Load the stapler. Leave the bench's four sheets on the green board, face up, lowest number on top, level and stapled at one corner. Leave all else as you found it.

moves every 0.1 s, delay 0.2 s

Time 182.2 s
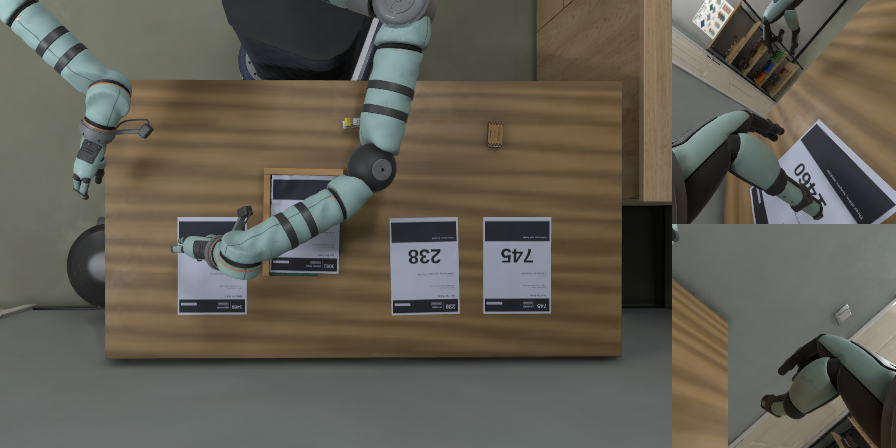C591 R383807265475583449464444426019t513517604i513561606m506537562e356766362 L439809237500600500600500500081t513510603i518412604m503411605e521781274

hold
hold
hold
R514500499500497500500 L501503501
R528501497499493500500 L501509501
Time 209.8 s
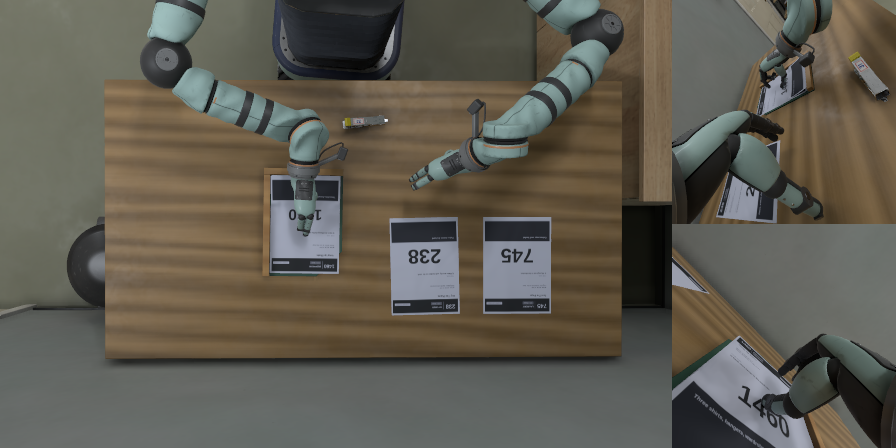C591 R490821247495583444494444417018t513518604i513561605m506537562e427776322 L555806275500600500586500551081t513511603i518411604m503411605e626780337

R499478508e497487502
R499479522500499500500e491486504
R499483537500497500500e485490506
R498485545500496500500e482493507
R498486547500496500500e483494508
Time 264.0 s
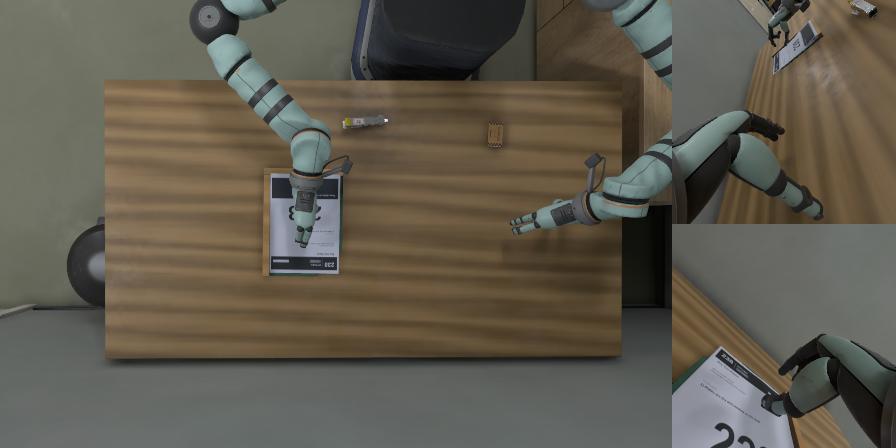C591 R489815240492583445486445418018t513518605i513561605m505537563e449784341 L607806252499600500590501543081t513511603i518412605m503411605e681783307

R500506502
R500502501
hold
hold
R500499500
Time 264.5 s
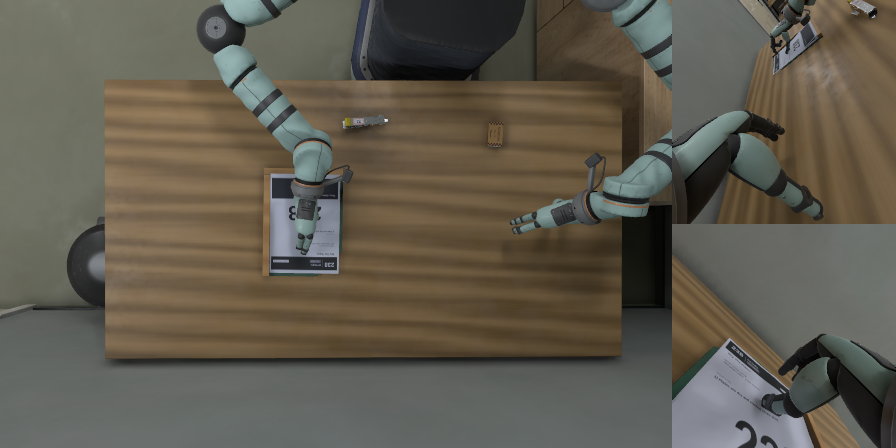C591 R489821238491583445486444418018t512519605i513561605m505537563e451788340 L607806252499600500590501543081t513511603i518412605m503411605e681783307

R500499499
R500499498t501499500
R500498498
R500497500
R499494501
R499487502t500499500
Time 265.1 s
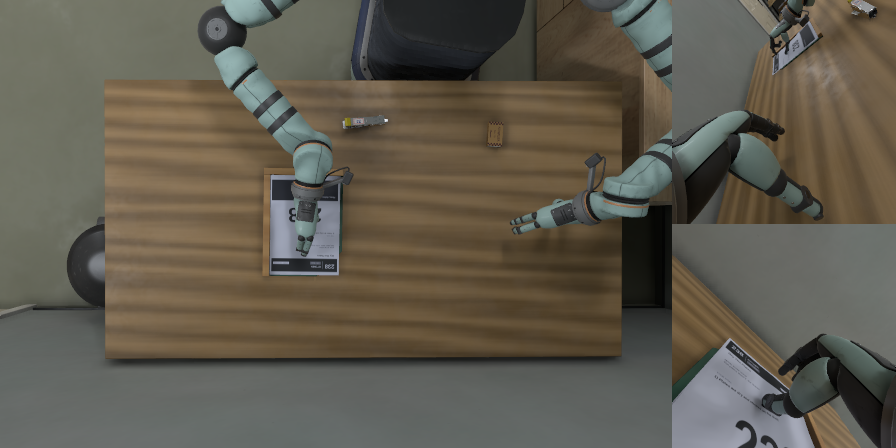C591 R489821237491583445486444418018t513519604i513561605m505537563e451788339 L607806252499600500590501543081t513511603i518412605m503411605e681783307

R500480507
R501479520500498500500
R500482534500496500500e485482523
R499486545500494500500t500501500e482480532
R499489551500494500500e482478537
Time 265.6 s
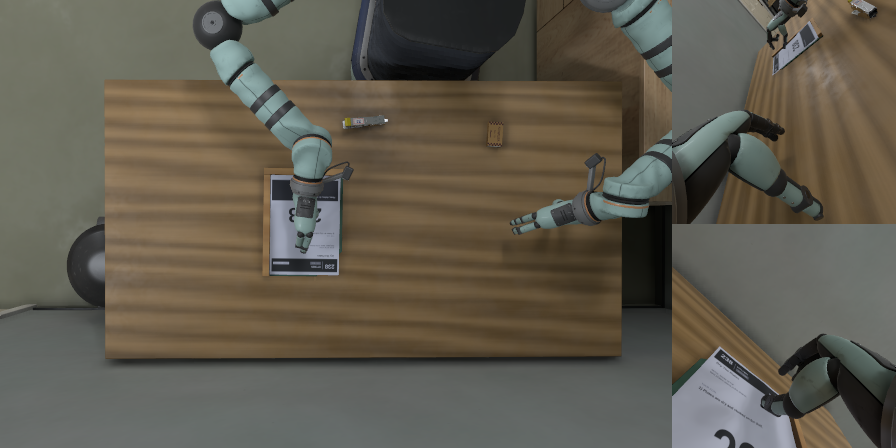C591 R489814240492583445487444418019t513517605i513561605m505537563e449784342 L607806252499600500591501543081t513511603i518412605m503411605e681783307

R499491552500494500500e485478539
R499490550500493500500
R500491543501494500500
R500493532501496500500
R500496518
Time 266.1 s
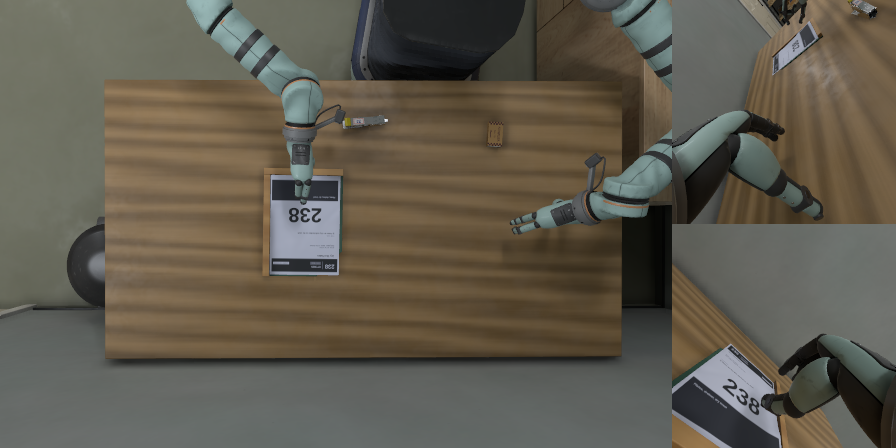C591 R489809266497582444496443418018t513518605i513561605m505537563e440771363 L607806252499600500590501543081t513511603i518412605m503411605e681783307

hold
R501499501500499500500
hold
hold
R502499486506500500500t500496500i500503500
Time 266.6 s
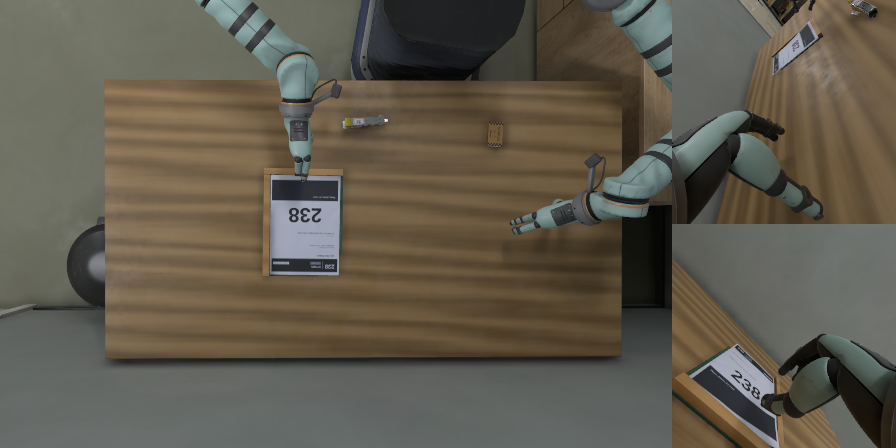C591 R489807275500583444500444417018t513518605i513561605m505537563e439766371 L607806252499600500590501543081t513511603i518412605m503411605e681783307

R505501469512500500500t500491500i500509500
R508502456516500500500t500488500i500511500
R509502448519500500500
R510502446521500500500
R511502446521500500500e535499438
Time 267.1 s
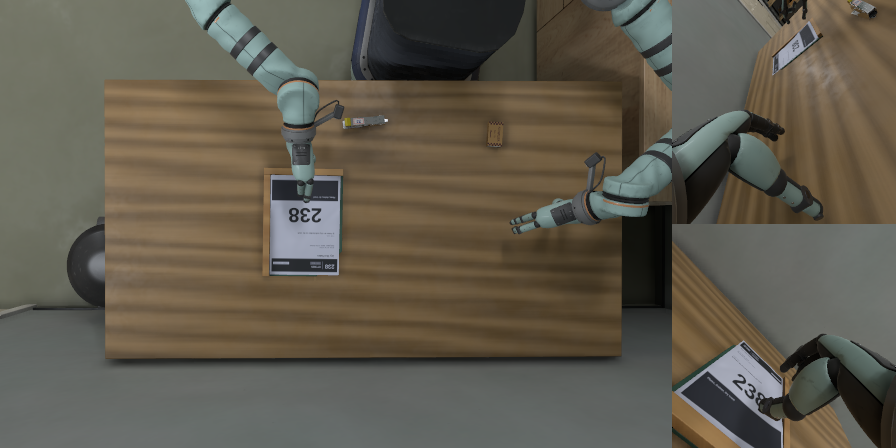C591 R491808263500591458500458409029t513511605i513568605m505537563e441770358 L607806252499600500590501543081t513511603i518412605m503411605e681783307

R511503448520500500500
R510505451518501500500
R507510459516501500500
R504515469513500501500
R503517477510500501500
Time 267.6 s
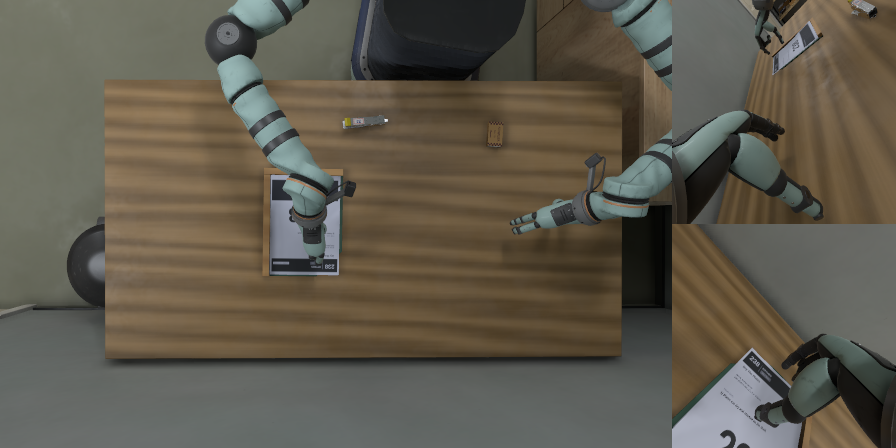C591 R496812235501600495500495400036t513506605i513572605m505537563e461770326 L607806252499600500590501543081t513511603i518412605m503411605e681783307

R502516483508500501500
R500510492
R499504499
hold
R499499502500501500500
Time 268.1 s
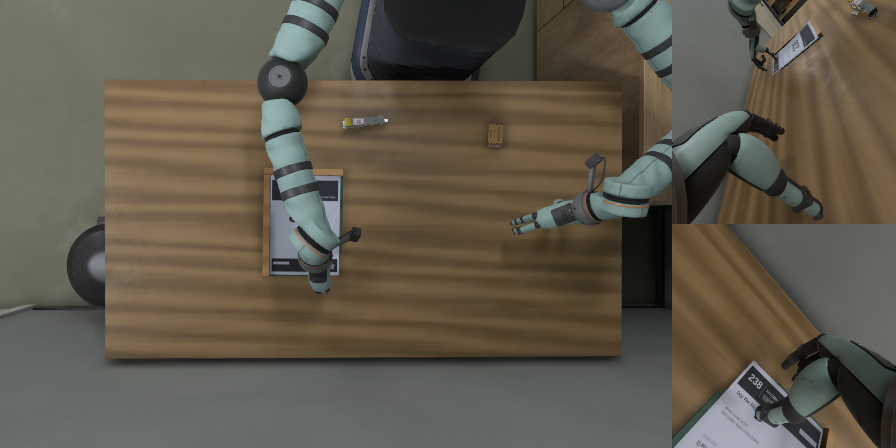C591 R498820223500599514500514401036t513506605i513572605m505537563e481774312 L607806252499600500590501543081t513511603i518412605m503411605e681783307

hold
hold
hold
hold
R499498503
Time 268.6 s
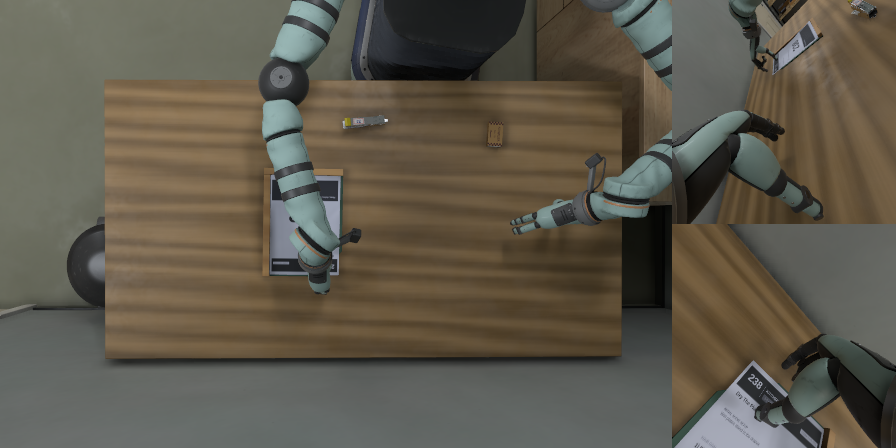C591 R498820223500599514500514401036t513506605i513572605m505537563e481774312 L607806252499600500590501543081t513511603i518412605m503411605e681783307

hold
hold
hold
R499504504
R499508506
R500507507
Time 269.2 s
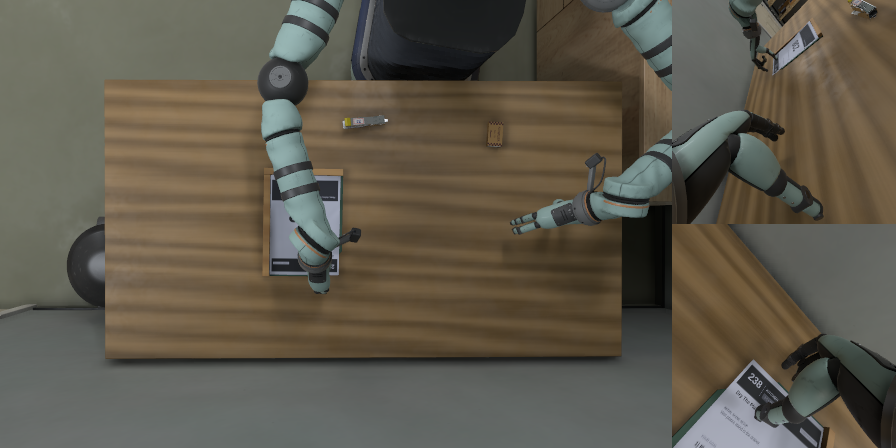C591 R498820223500599514499514401036t513506605i513572605m505537563e481774312 L607806252499600500590501543081t513511603i518412605m503411605e681783307

R500504507
R500501506
R500499506
R500499505
R500499504
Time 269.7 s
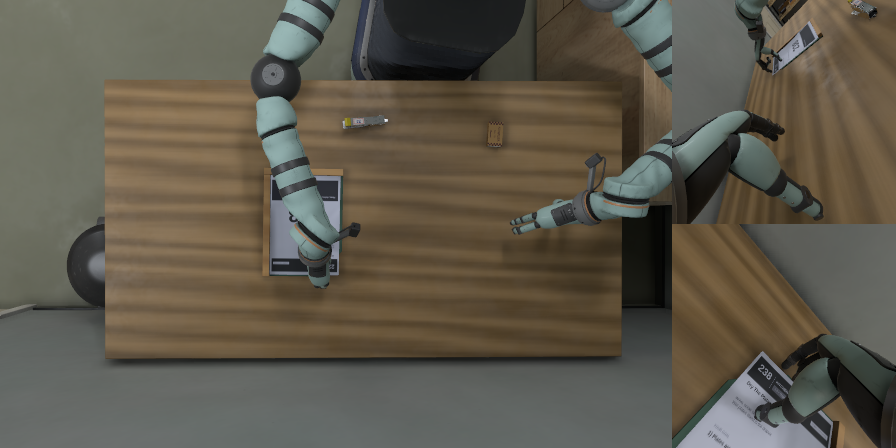C591 R498824226500599514499514401036t513506605i513572605m505537563e477776314 L607806252499600500590501543081t513511603i518412605m503411605e681783307

R500498504
R500498504
hold
hold
hold
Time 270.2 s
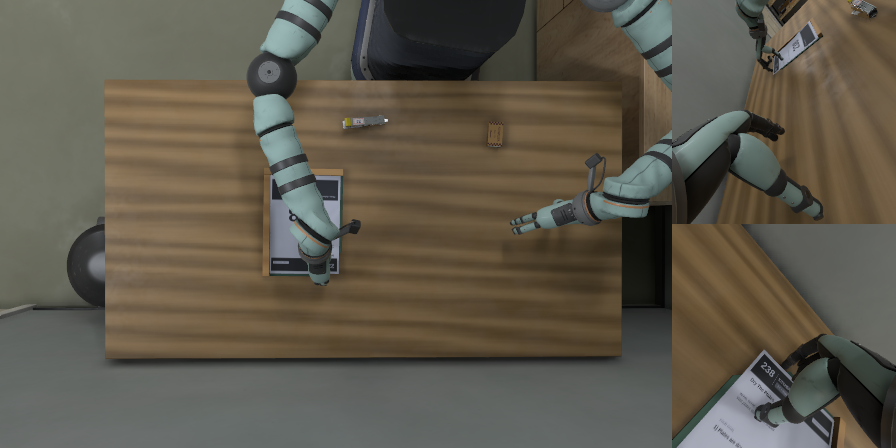C591 R498824227500599514499514401036t513506605i513572605m505537563e476776315 L607806252499600500590501543081t513511603i518412605m503411605e681783307

R499497500 L489499507500495500500t500495501i500506501m500506500
R498495497 L478499512500489500500t500489501i500511501m500512500
R499488497 L468499517500485500500t500487501i500511500m500513500
R499480499 L462499520500482500500t500487500i500507499m500512500
R498470505 L460499522500480500500t500489500i500507499m500510500
R496463512499500500500 L459499522500480500500t500495500i500504500m500505500
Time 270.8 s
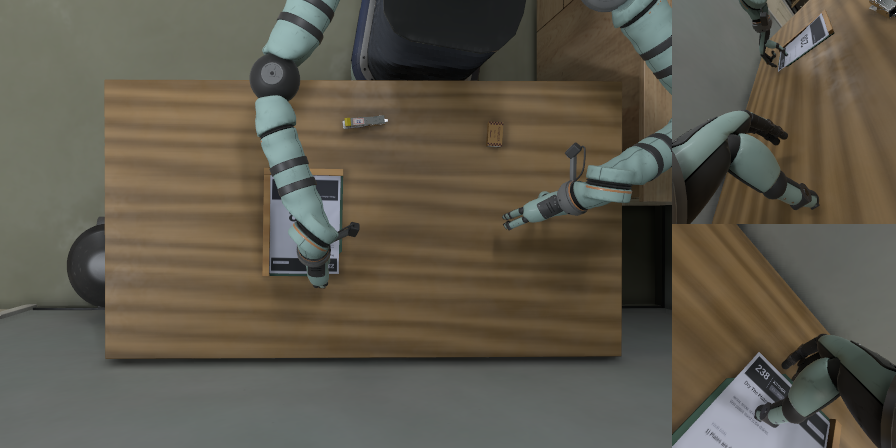C591 R497822225500599514499514401036t513506605i513572605m505537563e477775314 L599807256500600500583500555067t513501604i518423606m503421605e679782305

R491463525496501500500e472481519 L458499522500480500500t500496500i500505500m500504500
R484468538493502500500 L458499522500480501500t500495500i500502500m500501500
R478479548491504501500 L459499522500480501500t501483498i500510499m500505499
R476488553489505501500 L459499522500480500500t500496500i500503500m500502500
R476493554489505500500 L459499522501480500500t499503500i500499500m500500501
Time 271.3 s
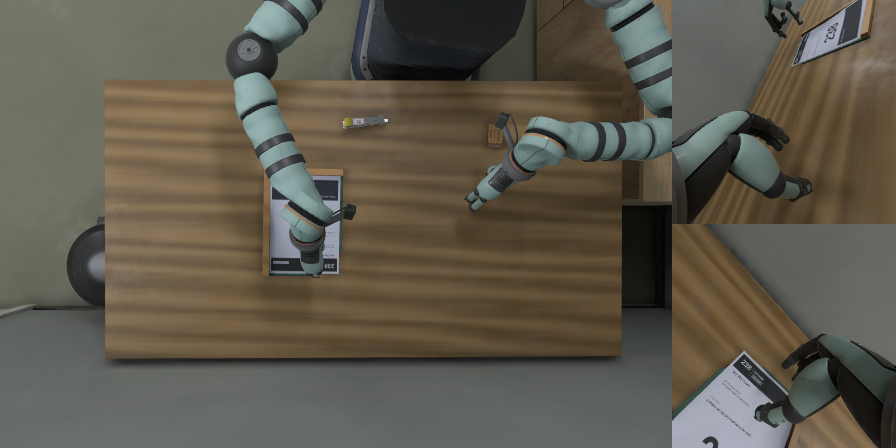C591 R493805235500600508498508400036t513506605i513572605m505537563e465766323 L576807267500600500557500582048t513491604i518430605m504430605e663777293

R476494553489505500500 L460499522501480501500m500498501
R476494553489505501500 L461500521500480501500i500498500m500499500
R478494553489505501500 L462499520500481500500
R482494545491504500500 L469499517500484500500
R487495535493503500500 L478499513500488501500t500501500e465490505
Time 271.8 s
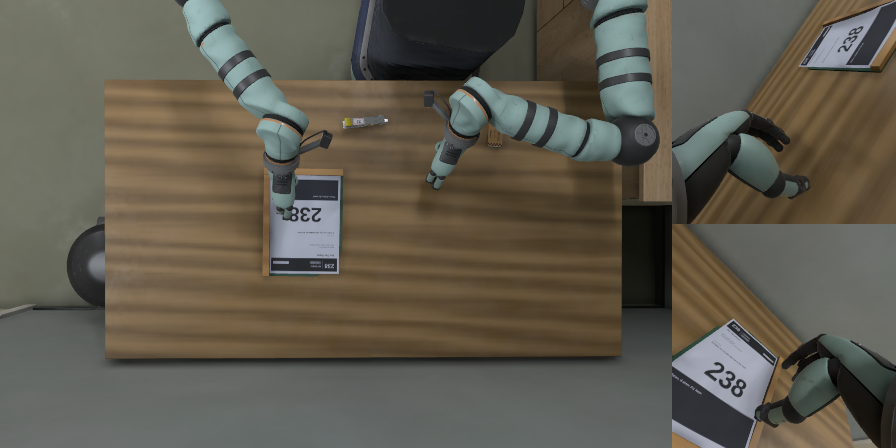C591 R480801262497599485488485402036t513506605i513572605m505537563e443761355 L554808279500600500523500597045t512489604i518431605m504431605e632765286

R494497519 L490499507500494501500
R499498506
R501499500500500500500
hold
hold
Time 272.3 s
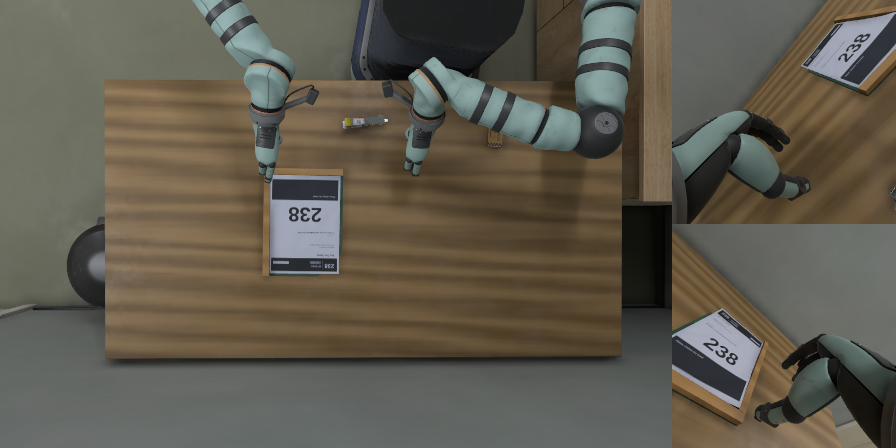C591 R473799277496597475484474405036t513506605i513572605m505537563e440756374 L543808284501600500505500600046t512490604i518431605m504431605e616758288

B499499501
B494493507
B486482517
B477470528
B471461535
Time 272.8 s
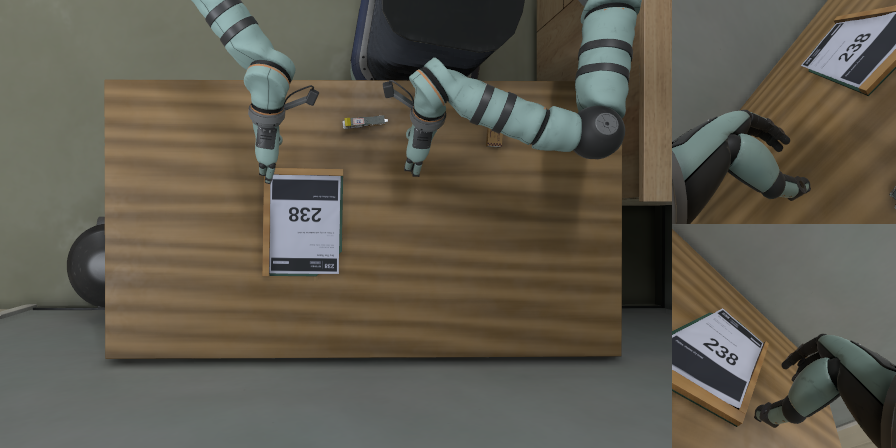C591 R474799277496597474485474405036t513506605i513572605m505537563e440756375 L543808284500600500504500600046t512490604i518431605m504431605e616758289

B468457538
B469459537
B474467531
B483478522
B493490510
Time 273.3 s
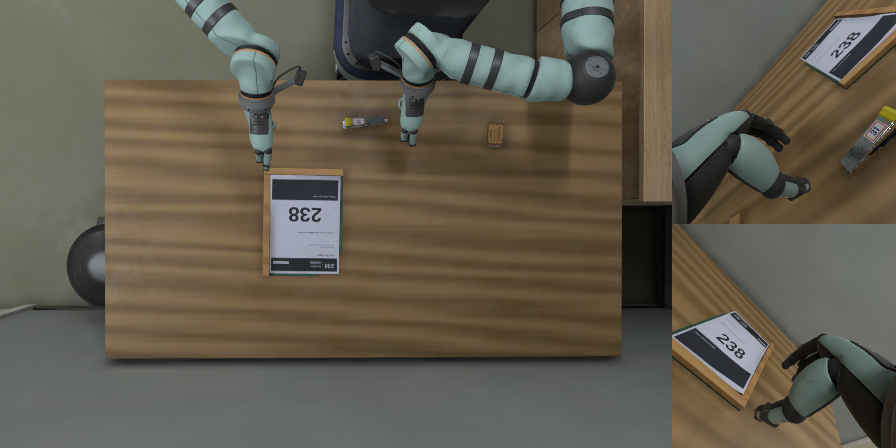C591 R471799284500596474497474404036t513506605i513572605m505537563e426756375 L539808300501600500492500600046t512490604i518431605m504431605e612758313

hold
hold
hold
hold
hold
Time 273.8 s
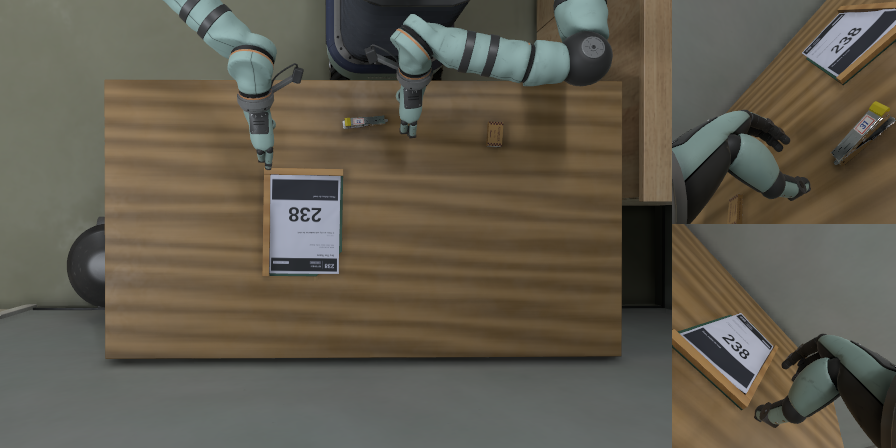C591 R472799283501597474501474403036t513506605i513572605m505537563e422756374 L540809303500600501488499599046t512490604i518431605m504431605e611759320

hold
hold
hold
hold
Rt500499500i500502500 L489502500
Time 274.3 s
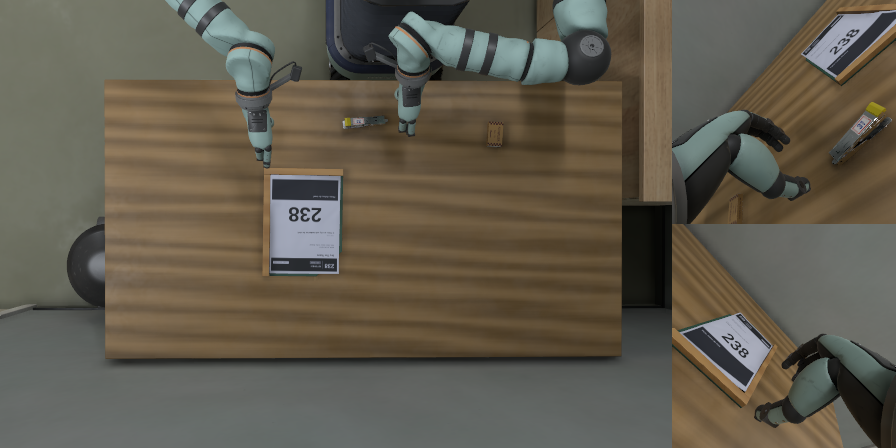C591 R471799284501597474501474403036t513506605i513572605m505537563e422756375 L539808304500600500488500599046t512490604i518431605m504431605e610759320

Rt500493500i500507500 L478508499500501500500
Rt500488500i500512500 L474513498500502500500
Rt500485499i500514499 L475517497
L485519498499501501500
L494520500
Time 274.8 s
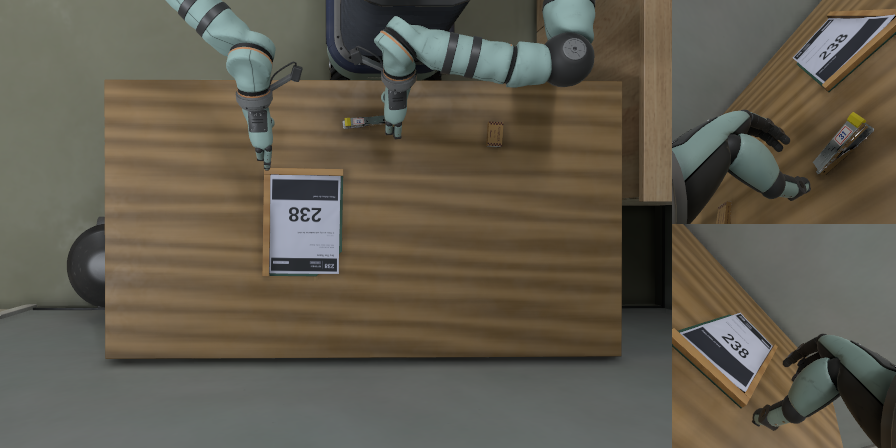C591 R471799284501597474500474403046t513500605i512579605m505537563e422756375 L531812303501600501489499599046t512490604i518431605m504431605e603762320

L499520501e498521499
L501518502e499519499
L501510502
L501502501
hold
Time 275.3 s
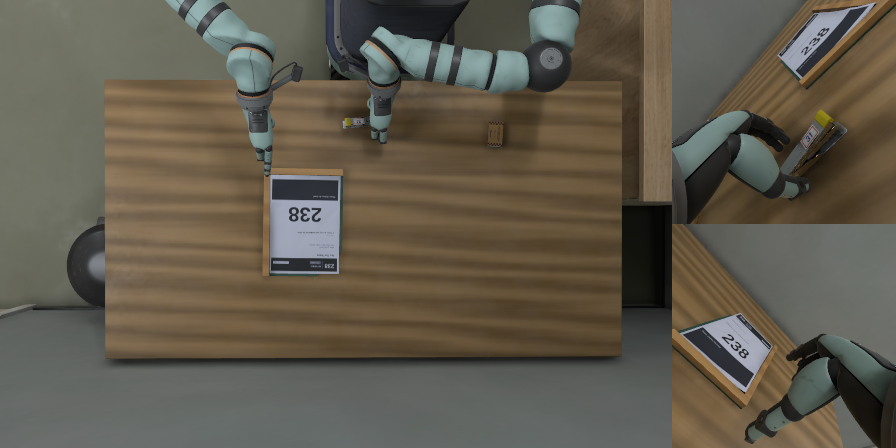C591 R471799284501597474501474403061t513490603i513589604m505537563e422756375 L526823302500600500490500599046t512490604i518431605m504431605e598771319

hold
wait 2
R502498500
L502498501
R502498501
hold
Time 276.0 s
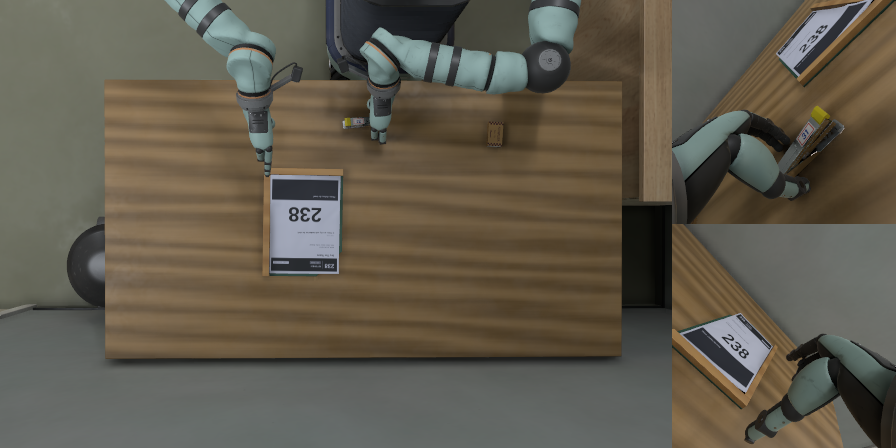C591 R472799284501597474501474403061t513490603i513589604m505537563e422756374 L526824302500600500490500600046t512490604i518431605m504431605e598772319

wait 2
Lt500495500i500505500m500505500
hold
Lt500495500i500505500m500505500
Lt500496500i500505500m500505500
Lt500496500i500505500m500505500
